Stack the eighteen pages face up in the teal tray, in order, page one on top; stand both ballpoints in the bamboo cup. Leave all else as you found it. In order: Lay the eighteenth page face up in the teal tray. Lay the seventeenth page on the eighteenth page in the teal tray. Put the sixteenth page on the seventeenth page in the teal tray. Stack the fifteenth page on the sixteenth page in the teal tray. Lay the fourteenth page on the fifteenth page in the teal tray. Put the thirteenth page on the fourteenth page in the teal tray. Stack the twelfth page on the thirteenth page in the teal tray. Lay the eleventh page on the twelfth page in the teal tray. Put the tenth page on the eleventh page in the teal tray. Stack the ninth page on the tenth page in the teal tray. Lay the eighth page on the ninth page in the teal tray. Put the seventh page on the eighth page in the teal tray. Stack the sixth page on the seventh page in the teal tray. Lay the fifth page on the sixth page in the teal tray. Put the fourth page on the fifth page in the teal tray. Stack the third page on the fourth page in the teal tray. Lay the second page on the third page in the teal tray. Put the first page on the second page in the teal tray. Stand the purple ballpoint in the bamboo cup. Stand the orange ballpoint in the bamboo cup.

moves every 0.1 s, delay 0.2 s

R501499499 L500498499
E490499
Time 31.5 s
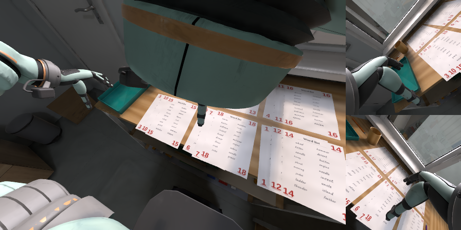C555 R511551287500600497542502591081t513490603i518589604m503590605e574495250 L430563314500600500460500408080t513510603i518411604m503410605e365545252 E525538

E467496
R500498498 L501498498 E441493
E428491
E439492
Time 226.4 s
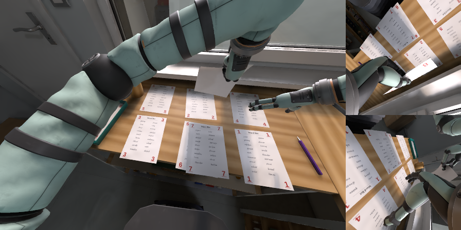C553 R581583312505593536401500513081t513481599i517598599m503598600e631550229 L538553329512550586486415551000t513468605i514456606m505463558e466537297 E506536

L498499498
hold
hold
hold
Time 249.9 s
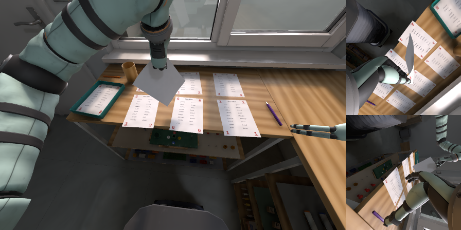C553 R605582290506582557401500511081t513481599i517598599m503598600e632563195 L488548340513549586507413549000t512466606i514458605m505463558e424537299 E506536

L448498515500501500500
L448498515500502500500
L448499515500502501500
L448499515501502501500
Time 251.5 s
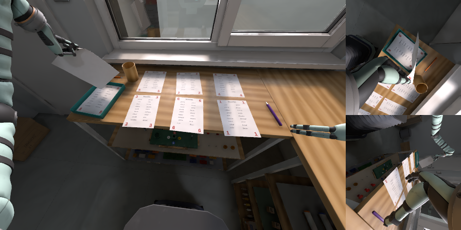C553 R605583291506582557401500511081t513481599i517598599m503598600e632563195 L404549366523550584513413548000t512466606i514458605m505463558e392551284 E506536

L499526476
L504529469e482527475
L506532466
L507535466499500500500
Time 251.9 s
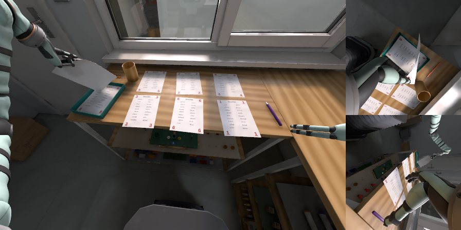C553 R605583291506582557401500511081t513481599i517598599m503598600e632563195 L401559360523550584513413548000t512466606i514458605m505463558e386558277 E506536

L507539469
L507542473498500500500e496533476
L506544479
L505542485498500500500
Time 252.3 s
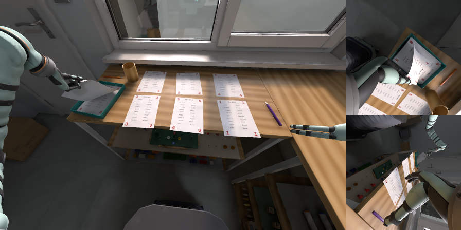C553 R605583291506582557401500511081t513481599i517598599m503598600e632563196 L404575346522550584514413548000t512466606i514458605m505463558e378571263 E506536

L504538489
L503532492498500500500e510525491
L502521495
L501511498
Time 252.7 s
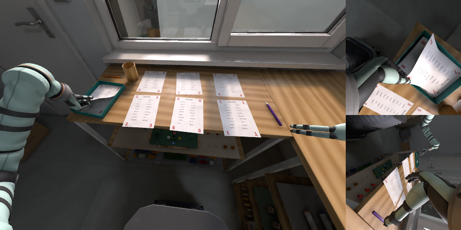C553 R605583291506582557401500511081t513481599i517598599m503598600e632563196 L406593339522551583514414550000t512466606i514458605m505463558e380585255 E506536

L500504499
hold
L500499499
hold
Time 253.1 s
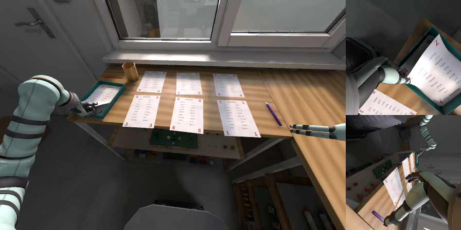C553 R605583291506582557401500511081t513481599i517598599m503598600e632563196 L406600338522553582514415551000t512466606i514458605m505463558e382590253 E506536

hold
hold
L501498499
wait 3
L500497500t501492498i501506498
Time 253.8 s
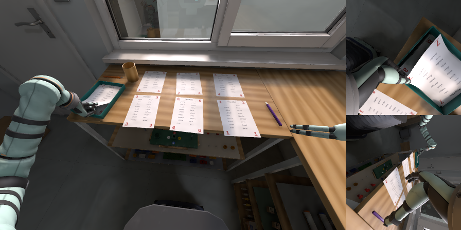C553 R605583291506582557401500511081t513481599i517598599m503598600e632563196 L407600338522553582514415551000t512466606i514458605m505463558e382590253 E506536

L500495500500501500500t501499499i500498500m500500502
L500495500t500508499i498488501m500500504
L499495499t501511499i498485501m500500504
L498495494t501511498i498483500m500500503
L498495490t501507499i499490499
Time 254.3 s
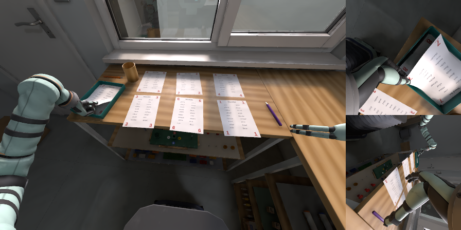C553 R605583291506582557401500511081t513481599i517598599m503598600e632563196 L407599338523553582514415551000t512468606i514457606m505463559e382589254 E506536

L497496488i500498499
L497494488t500501500
L498486491
L499478496t500499500
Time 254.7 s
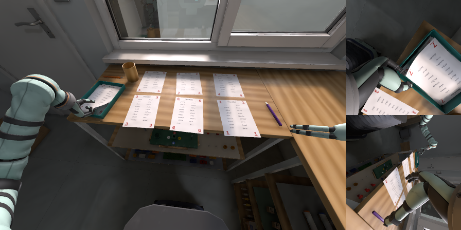C553 R605583291506582557401500511081t513481599i517598599m503598600e632563196 L406598335523553582514415551012t513477604i513442606m505463562e379588251 E506536

L499472498t500499500e492478508
L499468498e492475509
L500468498e493474508
L500470499e495475507
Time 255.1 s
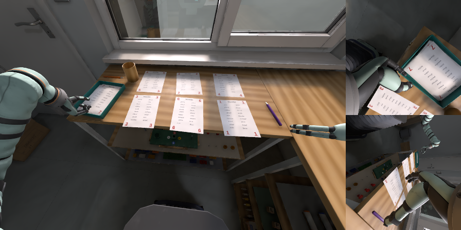C553 R605583291506582557401500511081t513481599i517598599m503598600e632563196 L405589333523553582514415551011t513477604i513444606m505463562e376581251 E506536

L499479499e497483505
L499488499e499491504
L500494499e500497503
L500497499500500500500
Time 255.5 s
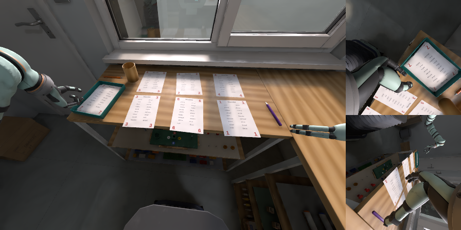C553 R605583291506582557401500511081t513481599i517598599m503598600e632563196 L405578333523553582514415551010t513477604i513444606m505463562e373570253 E506536

hold
hold
L522504493500499500500
L544509488
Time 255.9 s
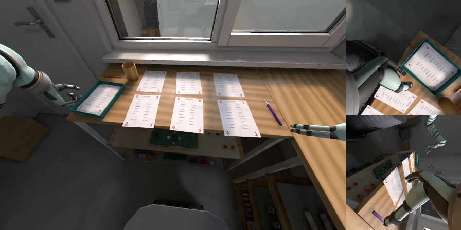C553 R605582291506582557401500511081t513481599i517598599m503598600e632563196 L405576332523553582514415551010t513477604i513444606m505463562e372569253 E506536

L551509486501499500500e507500515
L552509485501499499500e510502519
L552510485500499499500e513500523
L551510485500499499500e517500528
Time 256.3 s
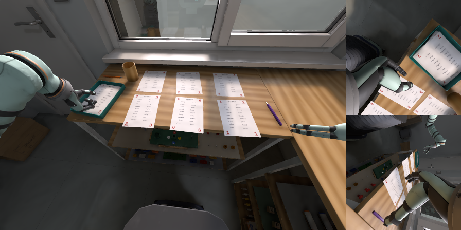C553 R605582291506582557401500511081t513481599i517598599m503598600e632563196 L423580328521552583514415551010t513477604i513444606m505463562e374568256 E506536

L551510485500499499500e521502531
L552510485500499499500e526503534
L552509486500499499500e532503536
L552510485500499499500e536505536
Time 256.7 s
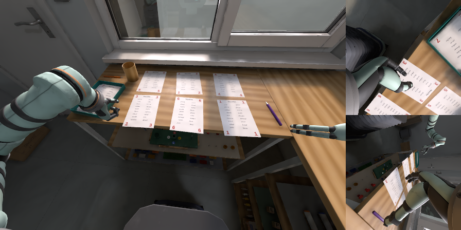C553 R605583291506582557401500511081t513481599i517598599m503598600e632563196 L446586322519552583512415550010t513477604i513444606m505463562e380568268 E506536

L552510485e541504535
L551509485500499499500e545503533
L551509485e549503530
L552510485500499500500e552503526
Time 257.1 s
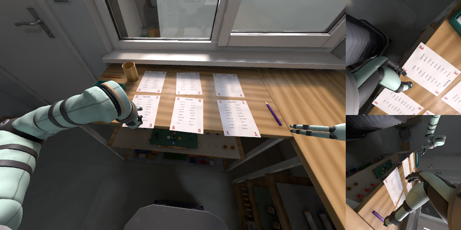C553 R605583291506582557401500511081t513481599i517598599m503598600e632563196 L468591316517551584511414550010t513477604i513444606m505463562e396569284 E506536

L551510485e554503521
L551509485500499499500e553504515
L550509485e554505510
L550509485501499499500e554505506
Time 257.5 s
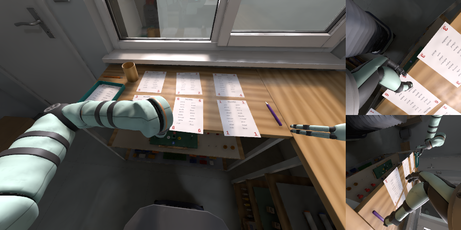C553 R605583291506582557401500511081t513481599i517598599m503598600e632563196 L491596310515551585510414550010t513477604i513444606m505463562e418569296 E506536

L550510486e553507501
L548511487500499499500e550510495
L540514490
L531517495500500499500
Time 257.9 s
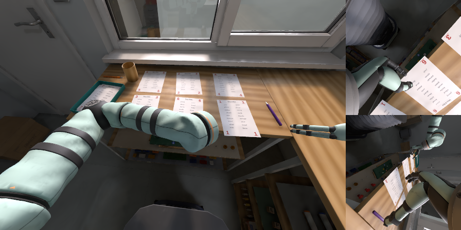C553 R605583291506582557401500511081t513481599i517598599m503598600e632563196 L514601304513550586509413549010t513477604i513444606m505463562e442569299 E506536

L518521501
L507522506
L502516506
L501508502
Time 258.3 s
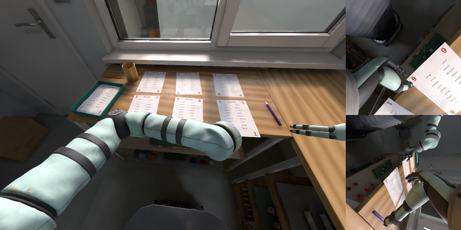C553 R604583291506582557401500511081t513481599i517598599m503598600e631563196 L525609303512550586508413549010t513477604i513444606m505463562e456576295 E506536

L500502500e500508496
hold
hold
hold
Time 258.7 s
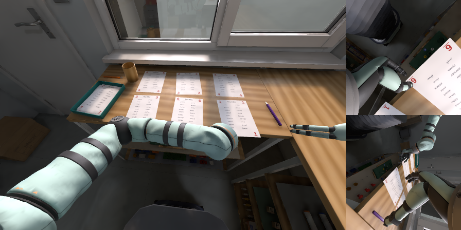C553 R604583291506582557401500511081t513481599i517598599m503598600e632563196 L526613304513550586508413550010t513477604i513444606m505463562e456581293 E506536

hold
hold
L498499499
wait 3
L500498508t499496500i500506500
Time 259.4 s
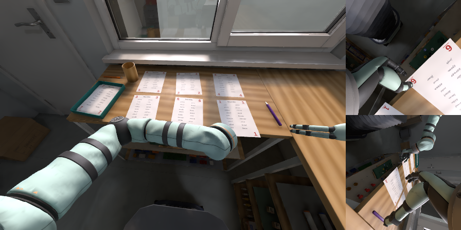C553 R604583291506582557401500511081t513481599i517598599m503598600e632563196 L526613304513550586508413550010t513477604i513444606m505463562e455582292 E506536

L500498515
L499497511t500496500i501507499
L499495503t500496500i501507499
L499493499t501496500i501506500
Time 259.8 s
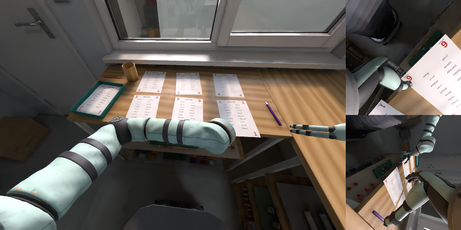C553 R604583291506582557401500511081t513481599i517598599m503598600e632563196 L526613309513550585508414550005t512474604i513449606m505463562e455582292 E506536

L499493498t500496500
L499494499t500496500i500505500
L499495500t500496500i501506499
L500496500t500496500
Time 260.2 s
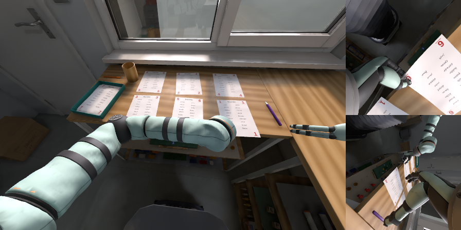C553 R604583291506582557401500511081t513481599i517598599m503598600e632563196 L526611309513550586508413550000t513469604i514455606m505463562e455581293 E506536

L500496500t500495500i501505499
L499495500t500494500
L499495500t500493500
L499494501t500492499
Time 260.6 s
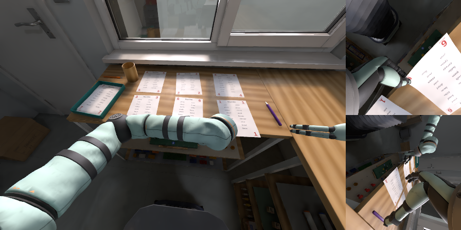C553 R604583291506582557401500511081t513481599i517598599m503598600e632563196 L526610309513550586508413550000t513467605i515458605m505463562e455580294 E506536

L499490501t500493498
L500479502t501492498i501507498m500500498
L500467504m500500497e504480508
L500459507e504474508
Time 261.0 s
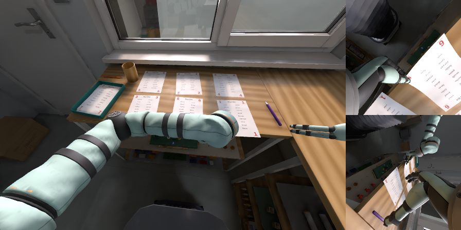C553 R605583291506582557401500511081t513481599i517598599m503598600e632563196 L526607310513550586508414550000t512464606i514456606m505463562e455578294 E506536

L500456510m500500497
L501454512
L501453513
L501452514
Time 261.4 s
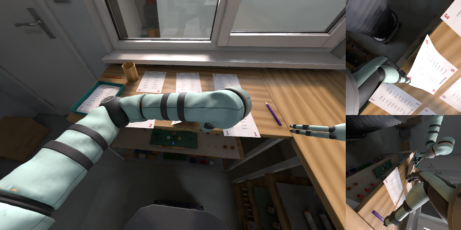C553 R604583291506582557401500511081t513481599i517598599m503598600e632563196 L527589314513550585508414550000t513465606i515457605m505463559e457565298 E506536

L501453514e506471502
L501453513
L501453513
L501455511
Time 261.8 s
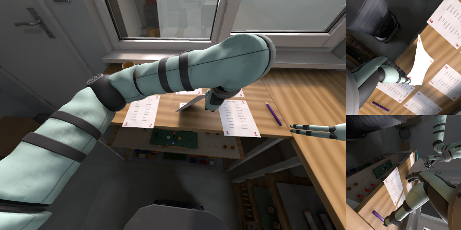C553 R604583291506582557401500511081t513481599i517598599m503598600e632562195 L528569320513551585508414550000t513465606i515457605m505463558e458549300 E506536

L500461507
L499473504
L499485502
L499493501
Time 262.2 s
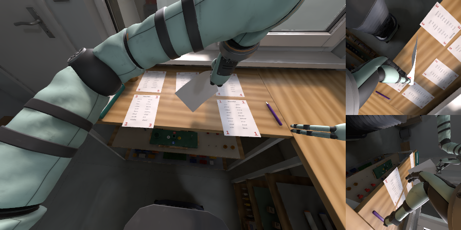C553 R604582290506582557401500511081t513481599i517598599m503598600e632562195 L529551325513550585508414550000t513465606i515457605m505463558e460535299 E506536

L499497499
hold
hold
hold
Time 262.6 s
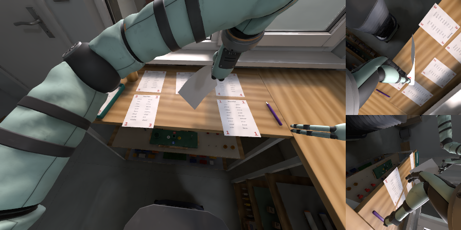C553 R604582290506582557401500511081t513481599i517598599m503598600e632562195 L529548325513550586508414550000t513465606i515457605m505463558e461532298 E506536

hold
hold
hold
hold
